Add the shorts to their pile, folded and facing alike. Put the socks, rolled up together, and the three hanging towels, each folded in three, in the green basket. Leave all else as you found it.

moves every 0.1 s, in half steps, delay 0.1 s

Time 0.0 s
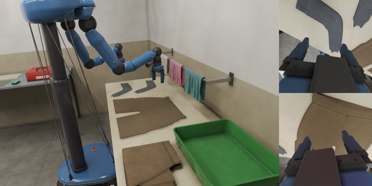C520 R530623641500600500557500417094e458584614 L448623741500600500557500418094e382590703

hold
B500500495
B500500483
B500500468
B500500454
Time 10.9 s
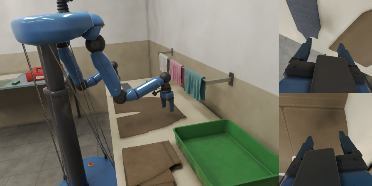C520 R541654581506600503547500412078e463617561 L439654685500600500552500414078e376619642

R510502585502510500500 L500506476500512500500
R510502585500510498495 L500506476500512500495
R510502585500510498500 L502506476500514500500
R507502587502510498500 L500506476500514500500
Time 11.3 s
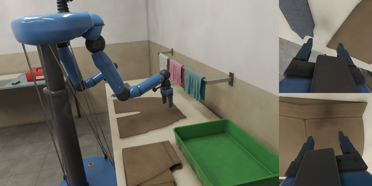C520 R543655599506600502540499408073e468615568 L439655679500600500543500410073e374620639

R507500587502510498500 L500506476500512500500
R510500585502510500495 L500506476500512500495
R510502585500512500500 L500506476500512500500
R510502585500512498497 L502506476498512500497
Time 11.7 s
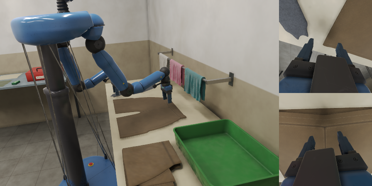C520 R545655619507600502532500405068e474610577 L439656674500600500534500406068e372620637

R509500587502510498500 L502504476498512500500
R509500587502510500500 L500504476500512500500
R508502585500510500500 L500506476500512500500
R508502585500510498495 L500506476500512500495
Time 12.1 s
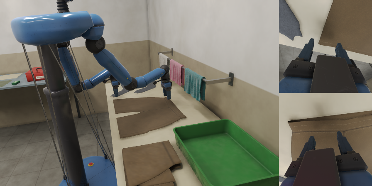C520 R547656638507600501524499403065e480603588 L439658669500600500525500403065e370621635

R510500585502510498500 L501506474500512500500
R509500579502510498500 L500506476500510500500
R504500549 L500502486500506500500
R501498516 L499500496
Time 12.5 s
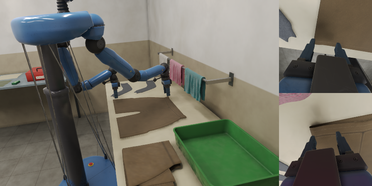C520 R549656653508600501518500402060e485593599 L439659664500600500518500402060e368621634

hold
hold
hold
hold
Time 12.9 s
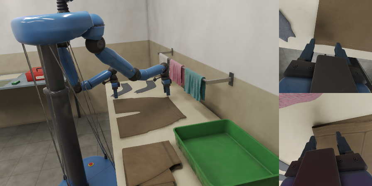C520 R549656653509600502518500402060e485593599 L439659664500600500518500402060e368621634

R500516502500500502500 L500512500
R499532504499500504500 L500526500
R499536504499500504500 L500530498498502500500
R501536504499500504500 L502528498
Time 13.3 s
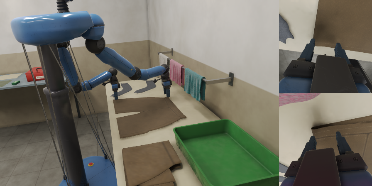C520 R549662654506600501518500402060e487590600 L439663664500600500518500402060e367621634

R501536504499500504500 L500528500
R499532504499500504500 L500528500
R498520502 L500516500
L500504498
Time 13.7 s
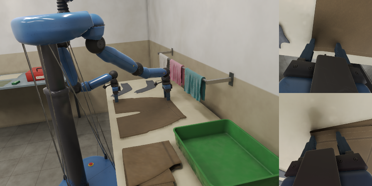C520 R549668655504600500518500402060e491584604 L440669664500600499517499402060e367621633

R500500500
hold
hold
hold
R500502500 L500502500
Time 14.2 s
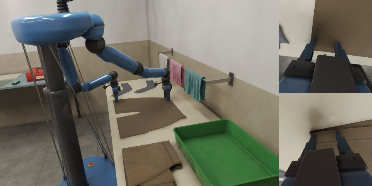C520 R549668655504600501518500402060e491584604 L440669664500600499517499402060e367621633

R500506500 L500504500
R500506500 L500506500
R500506500 L500506500
R500506500 L500506500
